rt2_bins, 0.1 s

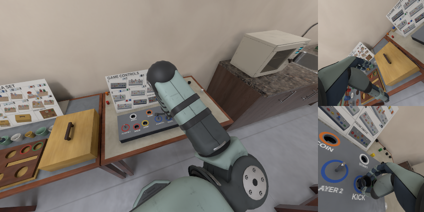R 475 -323 892, -1 -1 -100, 77 -64 0, 28, tips 13 19 104, 21 59 105, 5 58 105, -9 36 47. L 437 332 1196, 1 1 -100, -100 -1 -1, 81, tips 13 10 103, 18 -89 104, 3 -89 105, -11 -90 102. Base. Head -30 49. Camera 122 -37 1518, 57 -32 -76, -49 -87 0

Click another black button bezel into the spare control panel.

0 128 128 126 128 128 128 215 128 128 128 128 128 128 128 128 128 128 128 128 128 128 128 128 128 128 0 128 128 128 128 128 128 128 128 128 128 128 128 128 128 128 128 128
